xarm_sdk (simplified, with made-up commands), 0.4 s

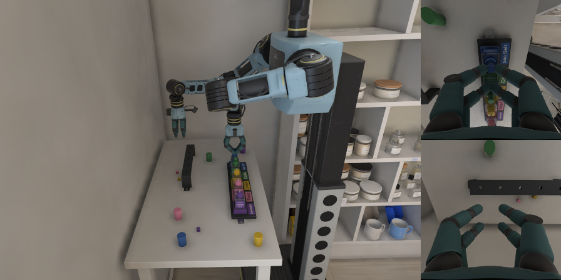R 495 -238 163, 0 0 -100, 3 100 0, 26, tips 18 -21 131, 19 21 131, -19 20 131, -19 -20 131. L 247 -125 113, -1 1 -100, -100 7 1, 9, tips 19 12 130, 19 -12 130, -19 -6 127, -19 6 127. Base. Camera 373 977 741, -1 -89 -46, -100 4 -4
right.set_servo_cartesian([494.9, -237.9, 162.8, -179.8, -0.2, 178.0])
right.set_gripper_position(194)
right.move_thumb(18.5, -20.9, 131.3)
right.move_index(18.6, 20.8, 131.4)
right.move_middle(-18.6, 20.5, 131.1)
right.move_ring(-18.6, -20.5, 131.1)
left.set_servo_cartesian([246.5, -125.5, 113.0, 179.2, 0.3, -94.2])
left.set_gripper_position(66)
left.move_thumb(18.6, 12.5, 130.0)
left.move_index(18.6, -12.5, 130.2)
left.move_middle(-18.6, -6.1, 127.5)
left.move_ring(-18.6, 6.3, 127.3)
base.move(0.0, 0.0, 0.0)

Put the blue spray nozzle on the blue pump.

right.set_servo_cartesian([520.9, -177.3, 98.9, -180.0, 0.1, 173.1])
right.set_gripper_position(193)
right.move_thumb(18.5, -21.7, 131.4)
right.move_index(18.6, 20.5, 131.5)
right.move_middle(-18.6, 20.9, 131.2)
right.move_ring(-18.6, -20.9, 131.2)
left.set_servo_cartesian([247.7, -123.8, 126.5, 179.1, 0.4, -93.9])
left.set_gripper_position(121)
left.move_thumb(18.6, 16.0, 130.1)
left.move_index(18.6, -16.1, 130.3)
left.move_middle(-18.6, -9.4, 127.6)
left.move_ring(-18.6, 9.7, 127.4)
base.move(-0.2, 0.2, 0.0)
